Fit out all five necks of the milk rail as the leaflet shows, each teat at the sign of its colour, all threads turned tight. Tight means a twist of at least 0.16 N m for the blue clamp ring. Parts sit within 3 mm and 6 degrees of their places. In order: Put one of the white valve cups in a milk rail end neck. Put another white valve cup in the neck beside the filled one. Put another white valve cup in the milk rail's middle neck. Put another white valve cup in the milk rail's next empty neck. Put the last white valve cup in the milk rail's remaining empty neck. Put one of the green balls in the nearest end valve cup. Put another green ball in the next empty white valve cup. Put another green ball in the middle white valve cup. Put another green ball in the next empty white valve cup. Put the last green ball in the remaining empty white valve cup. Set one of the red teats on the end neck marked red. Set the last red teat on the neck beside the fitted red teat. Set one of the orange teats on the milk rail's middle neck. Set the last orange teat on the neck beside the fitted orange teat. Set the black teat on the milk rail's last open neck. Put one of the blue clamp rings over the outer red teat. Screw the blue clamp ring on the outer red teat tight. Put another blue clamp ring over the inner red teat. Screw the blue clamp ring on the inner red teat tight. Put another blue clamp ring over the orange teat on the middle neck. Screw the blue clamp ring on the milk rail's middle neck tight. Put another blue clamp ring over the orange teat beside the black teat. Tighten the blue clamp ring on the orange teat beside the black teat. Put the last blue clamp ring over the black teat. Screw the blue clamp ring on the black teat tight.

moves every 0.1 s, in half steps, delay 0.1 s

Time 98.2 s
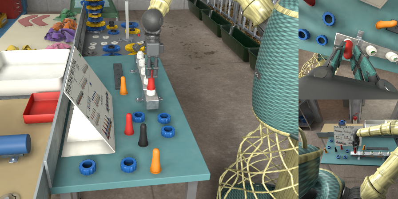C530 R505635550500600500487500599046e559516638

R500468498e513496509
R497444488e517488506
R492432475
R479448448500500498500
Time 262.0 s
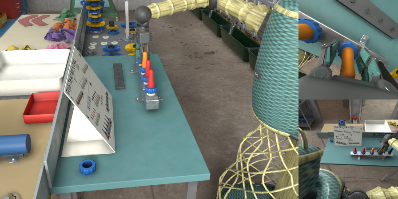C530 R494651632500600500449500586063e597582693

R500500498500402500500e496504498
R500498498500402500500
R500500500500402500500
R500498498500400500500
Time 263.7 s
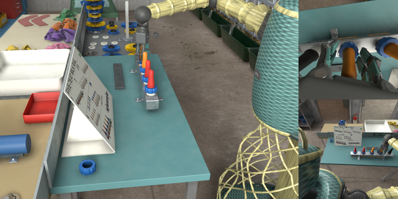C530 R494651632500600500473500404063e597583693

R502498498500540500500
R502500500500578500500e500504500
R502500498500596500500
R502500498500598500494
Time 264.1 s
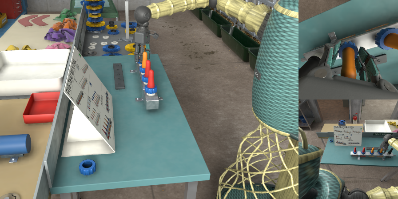C530 R494651632500600500438500422054e597583693

R500500498500598500500e500500500
R500500498500598500500
R500500498500600500500
R500500498502600500500e502502502
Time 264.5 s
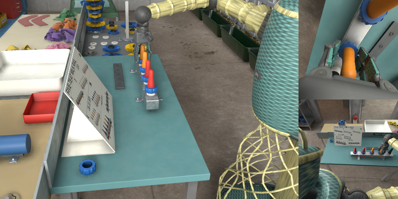C530 R494651632500600500401500486054e597582693

R500500498502598500500
R500500500500598500500
R500500500500600500500
R500500500500600500500e500502500
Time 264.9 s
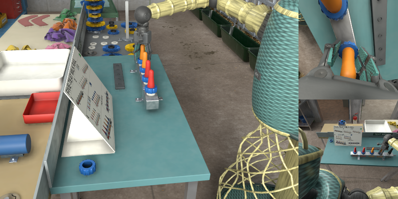C530 R495651632500600500419500558054e597582693

R500500498500598500500
R500500498500598500500
R500500500500600500500e500502500
R500500500500600500500
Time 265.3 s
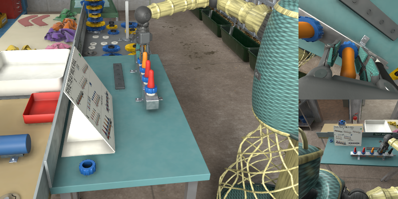C530 R495651632500600500481500598054e597582693

R500500500500598500500
R500500500500598500500e500500500
R500500500500598500500
R500500500500600500500e500502500
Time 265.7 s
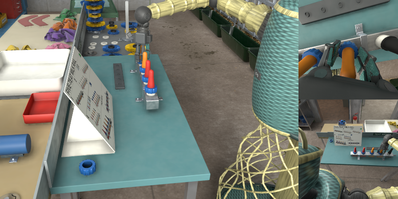C530 R495651631500600500554500584054e598582693

R500500500500600500500
R500500500500598500500
R500500500500598498500e496502498
R500500500500600498500
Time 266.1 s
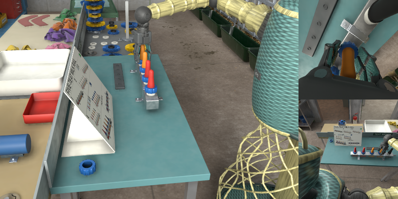C530 R494651631500600500597500525054e597582693

R500500500500600500500
R500500500502592500500
R500498500502558500500e496504498
R500498500500522500500
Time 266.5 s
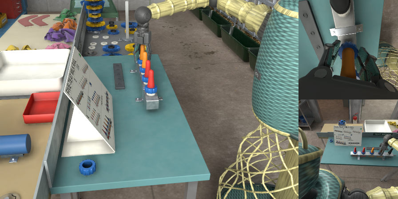C530 R494651632500600500591500458054e597582693

hold
hold
R500498498500500500500
hold
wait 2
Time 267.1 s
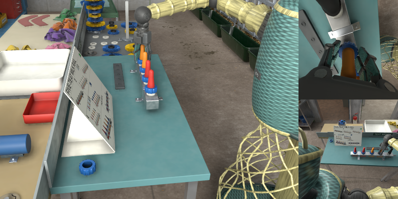C530 R494651632500600500589500455053e597582693

R500498500500502500524
hold
hold
R502496498
R502482498
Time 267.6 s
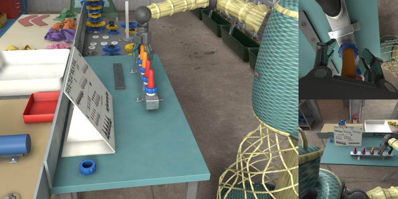C530 R494651632500600500589500454077e597582693

R500460498
R500426498
R502396498502498500500
R501380490502496500500e496476496
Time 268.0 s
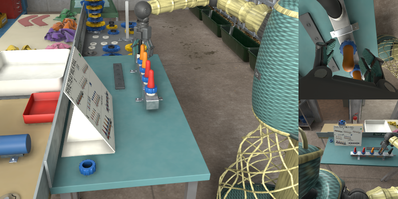C530 R494636632500600500589500455077e598578693

R502380478500494500500
R504396451500492498500
R507418423500490498500
R511456397500488500500
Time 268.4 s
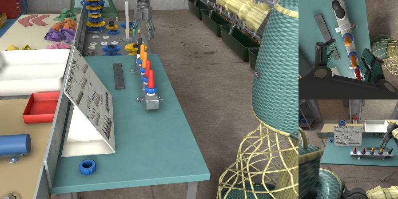C530 R495615624500600500591500459077e593571690

R513490378500486500500e443478471
R512512374500484498500e435484466
R512524374500484498500e432482462
R512526374500484500500e430480456
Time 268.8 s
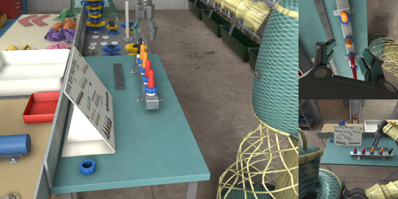C530 R498613598500600500595500469077e579566682

R514526374498482500500e427482451
R514528374498482500500e425486447
R512528374498482500500e420488437
R510526374498482500500e419488431
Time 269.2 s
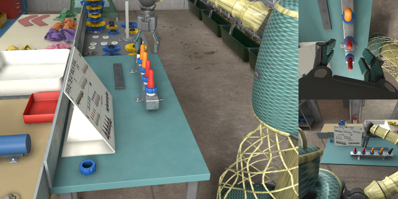C530 R501619571500600501598500482077e562562670

R512526372498482500500e419490425
R512528372498484500500e418492415
R510528373498484500500e422494413
R506528373498482500500e423498405
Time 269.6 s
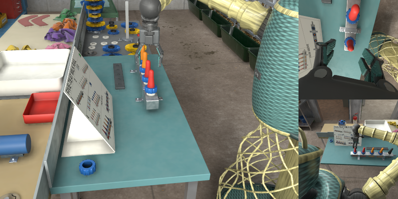C530 R503624543500600501600500495077e544559652

R502528373498482500500e426498400
R498528374498482500500e430502394
R494528374498482500500e434510392
R488528375498482500500e439514387
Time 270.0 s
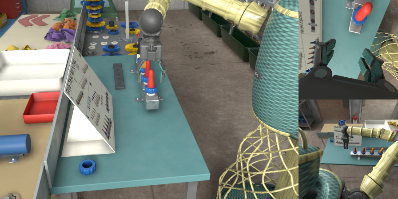C530 R504630515500600501600500509077e528560628

R482528375498482500500e445518383
R474530376498484500500e453518386
R466528377498484502500e459522383
R455528382498482502500e465528385
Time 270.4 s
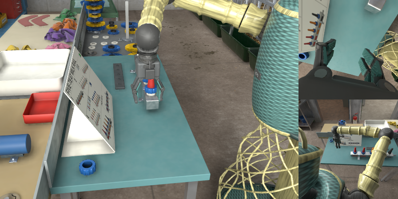C530 R499636488501600501598499522077e518563601

R441528389498482500500e474526390
R426528400498484500500e478534394
R411526410498484502500e485534401
R398524421498484502500e489536403
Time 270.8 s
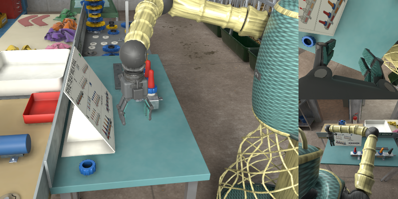C530 R486642465501600501594498534077e513570577

R391524430498488502500e495534404
R392530436498490504500e499538404
R396540439498490504500e503546399
R415550450498492504500e506548413
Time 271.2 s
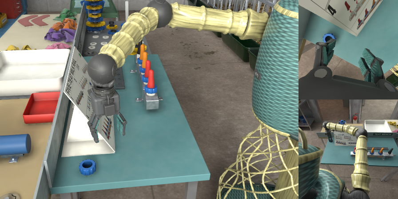C530 R463648449501600501590498543077e512579554

R436558464e508548433
R462554481498498502500
R481540494
R492524499
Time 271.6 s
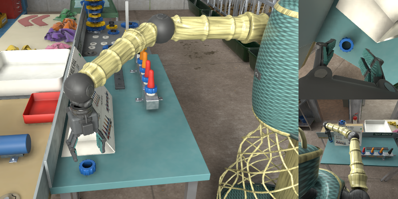C530 R451659442502600500589498546077e514587543

R496510500
hold
hold
hold
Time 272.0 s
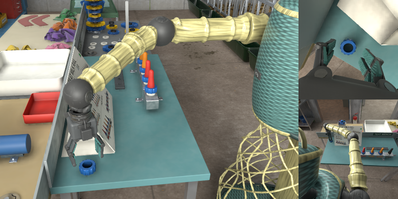C530 R451661442500600500589500546077e514588543

hold
hold
hold
R500500502
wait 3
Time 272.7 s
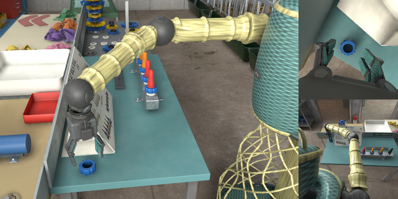C530 R450661442500600500589500546077e514588543

R500512500
R502526500500498502500
R502536498
R500536498500500500500e500524496
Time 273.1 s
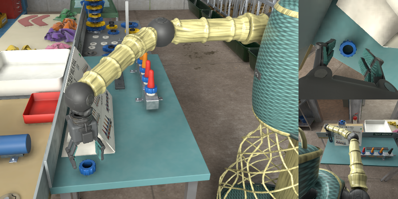C530 R451666442500600500588500547077e514589543

R500528500e500522496
R500516502500500500472e500514500
Re500502504
hold
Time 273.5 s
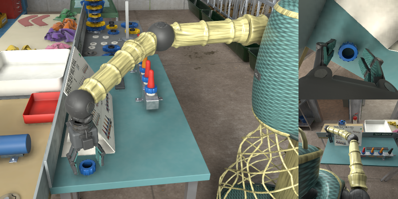C530 R451670442500600500588500547059e514593543

R500502500
hold
hold
R500484500500500500494
R500460500
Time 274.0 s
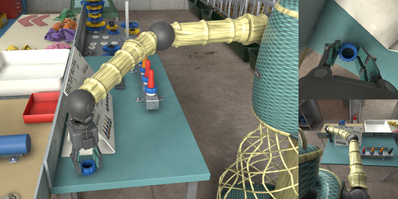C530 R451670442500600500588500547054e514592543

R500424502500496500500e499462508
R502396504500492500500e499448510
R503380508500488500500e501436516
R503374512500484500500e501434514
